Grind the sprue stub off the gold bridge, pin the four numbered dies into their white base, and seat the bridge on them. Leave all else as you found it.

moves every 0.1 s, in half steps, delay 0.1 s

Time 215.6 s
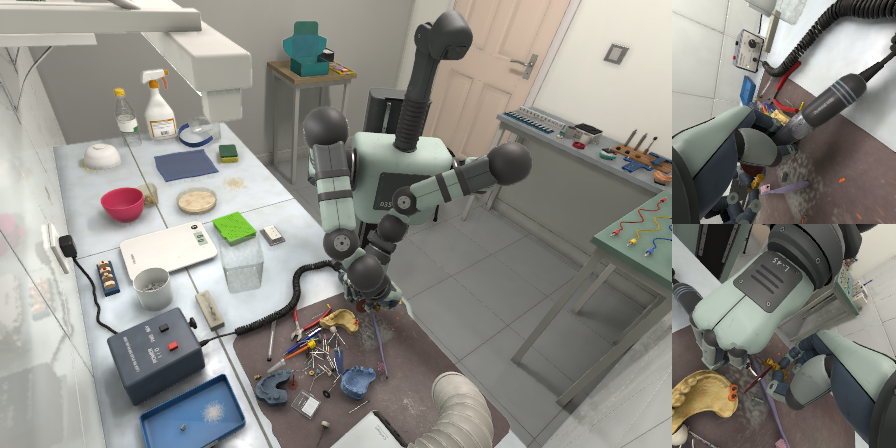C539 R542665381493600499584506554000t515528590i516544592m506537556r492536549e503573416 L532672391516595474588498548000t513464604i520455604m505460603r492464547e600582417

hold
hold
hold
R512498504
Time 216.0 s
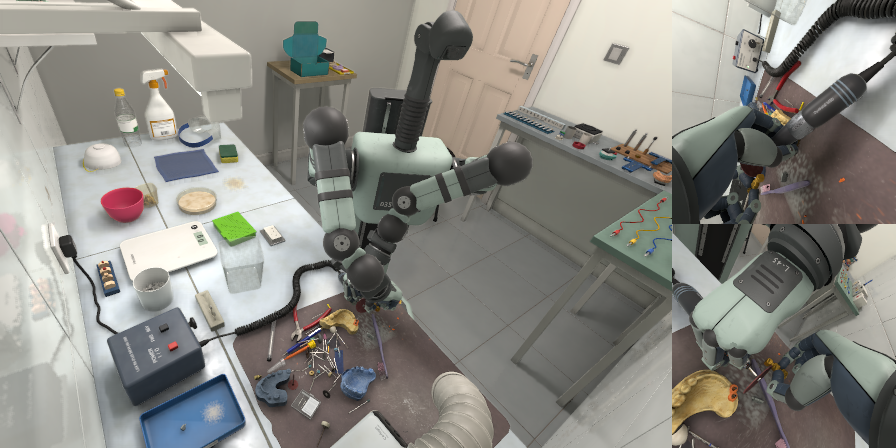C539 R542665381493600499584506554000t515528590i516544592m506537556r492536549e503573416 L532672391516595474588498548000t513464604i519455604m505460603r492464547e600582417

R523496499
R528484480
R521472459500502500500
R491464446498512499500t500504497i500498499
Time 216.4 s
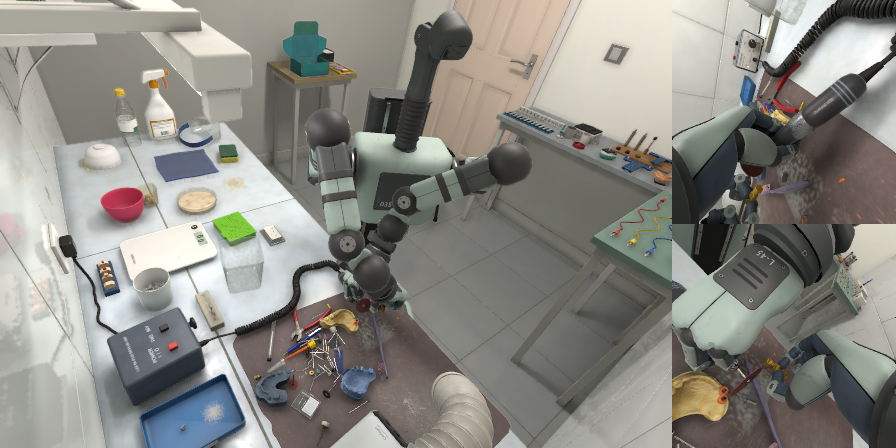C539 R545664379493600499584506554000t515528590i516544592m506537556r492536549e504574415 L532672391516595474588498548000t513464604i519455604m505460603r492464547e600582417

R455466442498522499500 L501498503
R422472451499528497500
R404480460499532497500
R396482465499536497500
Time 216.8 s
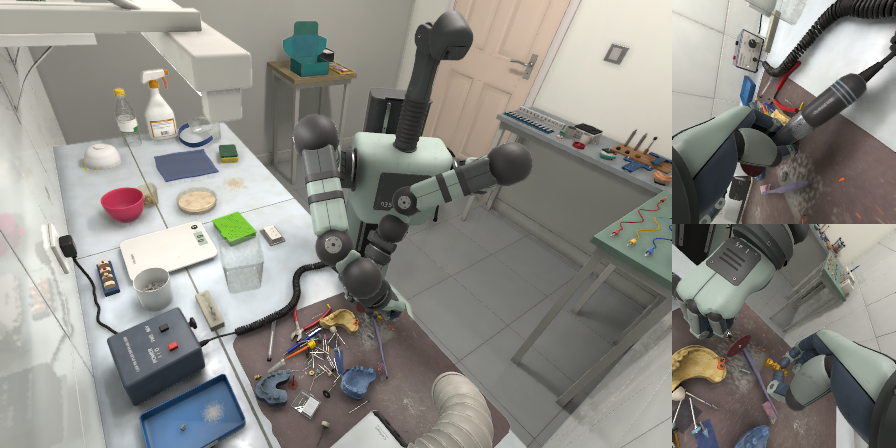C539 R538657368494600500590506543000t515528590i516544592m506537556r492536549e497577414 L533672392516595474588498548000t513464604i519455604m505460603r492464547e600582417

R396484467498536499500
R396484467500536500500t501505498i501497499m500501499r500500499
R395484469501536498500
R393484475499536497500
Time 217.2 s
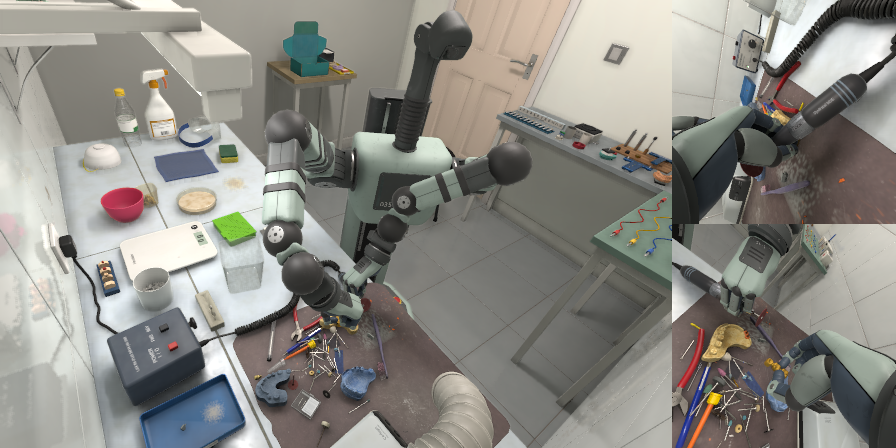C539 R518655361496600501598504521000t515528590i516544592m506537556r492536549e483578417 L532672392516595474588498548000t513464604i519455604m505460603r492464547e600582418

R392484484498536499500i500496498m500500499
R391484496498536499500t500505498r500500499
R392486506498536499500 Lt499492497
R393486518498536499500m500500499
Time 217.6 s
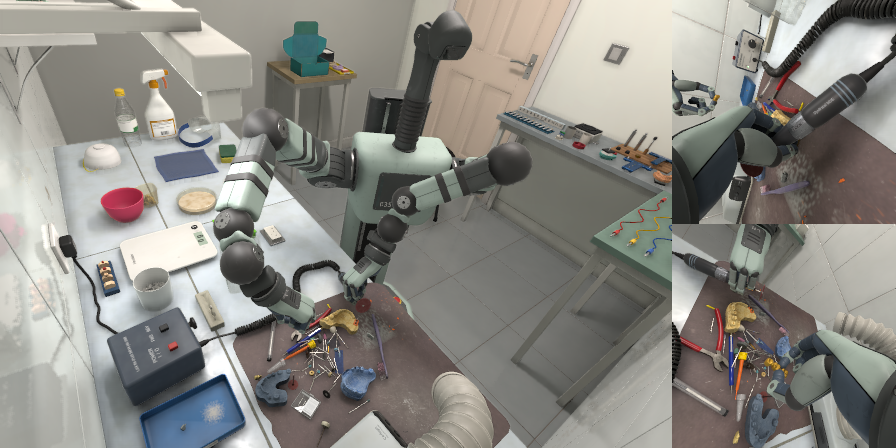C539 R493652357498600502600502492000t515529590i516545592m506537554r492536548e472580423 L532672392516595474588498548000t513464604i519455604m505460603r492464547e600582417

R395488529498536499500
R398490542498536499500t501505497r500501499
R402490551498534499500
R404490558498532499500i501495498
